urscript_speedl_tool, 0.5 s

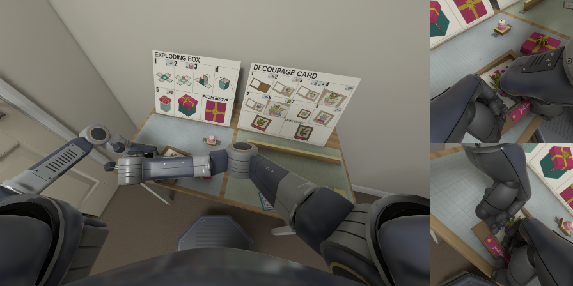R -222 577 224, -2 98 -19, 11 19 98, 9, tips 17 30 106, 18 64 108, 7 43 74, -10 40 66, -21 39 59. L -254 567 258, 23 86 -45, -64 -21 -74, 0, tips 21 -44 80, 18 -47 124, 6 -44 74, -10 -40 66, -22 -38 60. Base. Head 0 56. Camera 580, 0 83 56, 100 0 0

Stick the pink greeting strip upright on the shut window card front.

speedl(in_tool([0.000, 0.000, 0.000, 0.00, 0.00, 0.00]), a=5) # right
rq_move(193) # right
set_thumb([0.002, -0.022, 0.004]) # right
set_index([-0.002, 0.023, -0.001]) # right
set_middle([0.000, 0.000, 0.000]) # right
set_ring([0.000, 0.000, 0.000]) # right
set_little([0.000, 0.000, 0.000]) # right
speedl(in_tool([0.001, 0.004, -0.014, 0.00, 0.00, 0.00]), a=5) # left
rq_move(255) # left
set_thumb([0.000, 0.000, 0.000]) # left
set_index([-0.001, -0.002, 0.001]) # left
set_middle([0.000, 0.000, 0.000]) # left
set_ring([0.000, 0.000, 0.000]) # left
set_little([0.000, 0.000, 0.000]) # left
set_base([0.000, 0.000, 0.000])
set_head([0.00, 0.00])
